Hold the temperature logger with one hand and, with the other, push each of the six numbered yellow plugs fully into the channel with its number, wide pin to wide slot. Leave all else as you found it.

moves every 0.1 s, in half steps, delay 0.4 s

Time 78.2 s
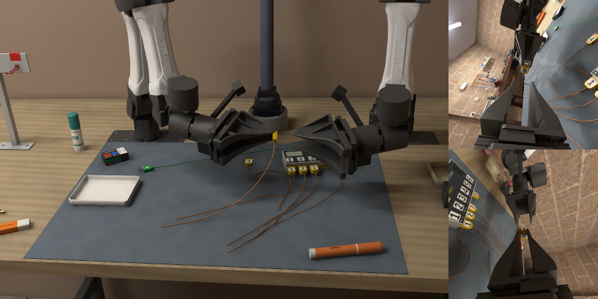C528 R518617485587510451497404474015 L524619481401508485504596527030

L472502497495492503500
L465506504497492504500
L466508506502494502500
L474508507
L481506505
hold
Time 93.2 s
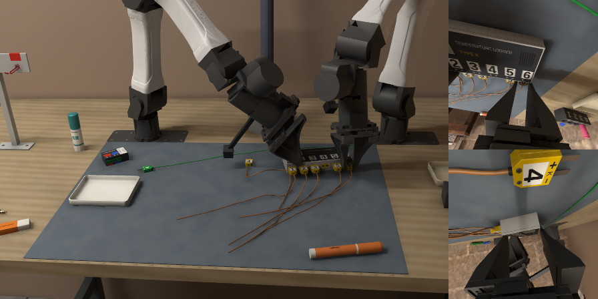C528 R532642506577564502498499600075 L557646496501595468600501504022

R489474496
R477450492500502500500
R454438473500508502500
R434436451498516502500
R417446435497524504500
R411458430499526504500 L500496502
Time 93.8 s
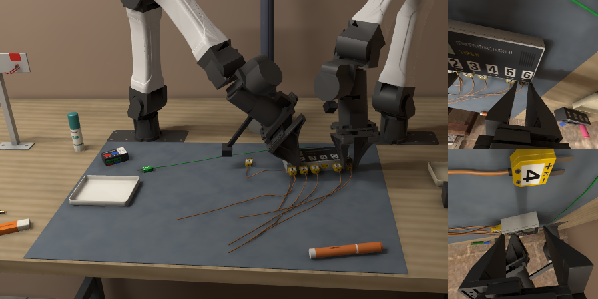C528 R530639506576564502499498600075 L557646496501595468600501504022

R408468428499528506500 L499474496
R406472427499528506500 L489450494500502500500
R407472430499526506500 L451444499498506502500
R409472430499526508500 L414458512495508503500
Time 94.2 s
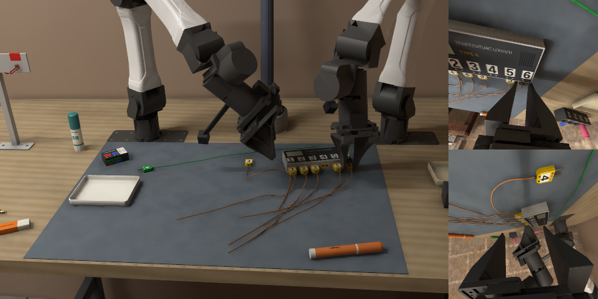C528 R514632495573568491514498599075 L557646496501595468600500504022

R420474438499524506500 L389478526496512501500
R434484449499520506500 L386494531496512499500
R446494461501514506500 L383502535496512497500
R460498472503510507500 L383504537494510497500
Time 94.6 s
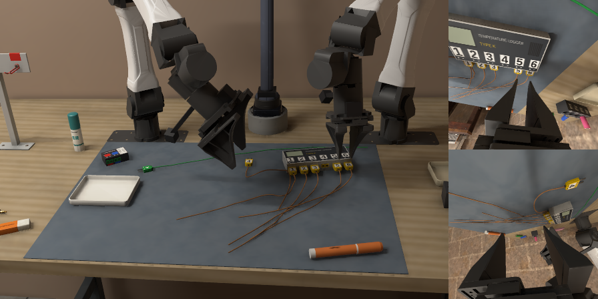C528 R495628481566572478533499594075 L548637496499595468600501500022

R477498483 L385506535494510497500
L392510534494510497500
R493500493500502502500 L407516529496510497500
L430524525496508497500
